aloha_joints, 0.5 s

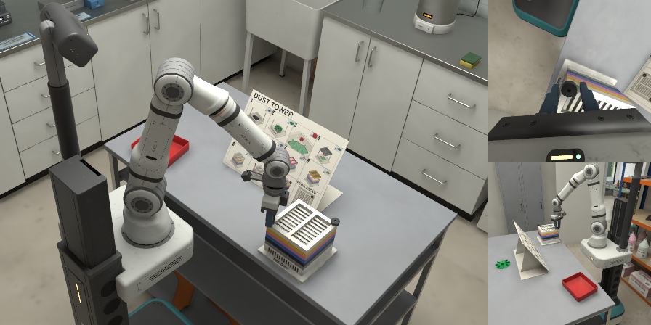R joints 48 9 128 0 43 -167, 312 -281 1004, 0 0 -100, 87 48 0, 35. Torso joints 512. Base. Camera -685 -1038 2283, 57 50 -65, 70 -72 6
[0.840, 0.149, 2.242, 0.000, 0.746, -2.918, 0.32, 0.512, 0.000, 0.000, 0.000]

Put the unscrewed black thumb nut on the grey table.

[0.839, 0.151, 2.241, -0.004, 0.746, -2.258, 0.32, 0.512, 0.000, 0.000, 0.000]
